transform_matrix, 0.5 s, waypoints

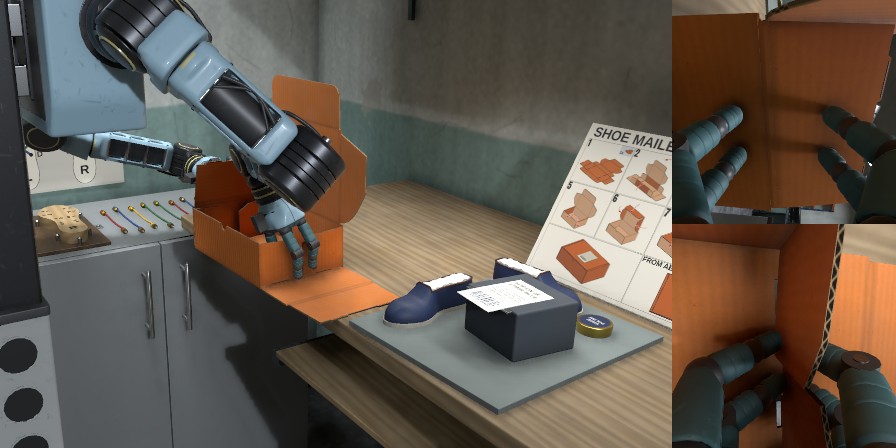R 373 -128 891, 28 -28 -92, 4 -95 30, 0, tips 19 -8 129, 19 7 130, -19 9 131, -19 -5 128. L 368 135 971, 5 -99 -10, -2 -10 99, 58, tips 19 36 131, 19 -38 131, -19 -39 131, -19 36 131. Base. Camera -276 -1204 1376, 53 79 -31, 83 -55 1
right matrix: 0.960 0.041 0.276 0.373 0.121 -0.953 -0.278 -0.128 0.252 0.300 -0.920 0.891; gripper: 0.000; thumb: 0.019 -0.008 0.129; index: 0.019 0.007 0.130; middle: -0.019 0.009 0.131; ring: -0.019 -0.005 0.128
left matrix: 0.999 -0.020 0.046 0.368 0.044 -0.099 -0.994 0.135 0.025 0.995 -0.098 0.971; gripper: 0.058; thumb: 0.019 0.036 0.131; index: 0.019 -0.038 0.131; middle: -0.019 -0.039 0.131; ring: -0.019 0.036 0.131
base: 0.000 0.000 0.000

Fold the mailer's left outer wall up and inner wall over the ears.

right matrix: 0.961 0.039 0.274 0.373 0.120 -0.951 -0.285 -0.129 0.250 0.307 -0.918 0.884; thumb: 0.018 -0.006 0.128; index: 0.019 -0.005 0.125; middle: -0.019 -0.005 0.125; ring: -0.019 0.003 0.126
left matrix: 0.990 -0.087 0.109 0.370 0.042 -0.559 -0.828 0.117 0.133 0.825 -0.550 0.971; gripper: 0.056; index: 0.019 -0.036 0.131; middle: -0.019 -0.036 0.131
